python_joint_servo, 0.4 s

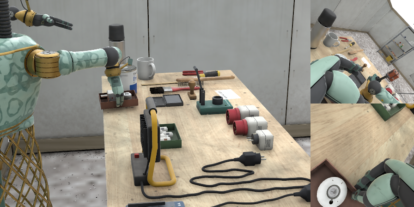R joints 88 19 79 67 89 93 -1, 461 -128 33, 29 27 -92, -58 -72 -39, 0, tips 13 33 104, 18 42 104, 4 43 105. L joints 144 75 59 129 117 25 -83, 371 79 342, -1 -99 -11, -95 -3 32, 81, tips 13 10 103, 18 -89 104, 3 -89 105. Torso joints 748. Camera -959 -1463 718, 73 59 -33, 63 -78 -2
right.servo_j([1.539, 0.324, 1.386, 1.165, 1.557, 1.620, -0.017])
right.gripper.move(0.000)
right.move_thumb(0.013, 0.033, 0.104)
right.move_index(0.018, 0.042, 0.104)
right.move_middle(0.004, 0.043, 0.105)
left.servo_j([2.521, 1.313, 1.023, 2.259, 2.044, 0.437, -1.442])
left.gripper.move(0.081)
left.move_thumb(0.013, 0.010, 0.103)
left.move_index(0.018, -0.089, 0.104)
left.move_middle(0.003, -0.089, 0.105)
torso.move(0.748)

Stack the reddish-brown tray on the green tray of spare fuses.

right.servo_j([1.648, 0.421, 1.430, 1.289, 1.637, 1.718, 0.121])
right.move_thumb(0.018, 0.067, 0.082)
right.move_index(0.015, 0.021, 0.091)
right.move_middle(0.005, 0.030, 0.097)
left.servo_j([2.524, 1.315, 1.023, 2.262, 2.040, 0.438, -1.438])
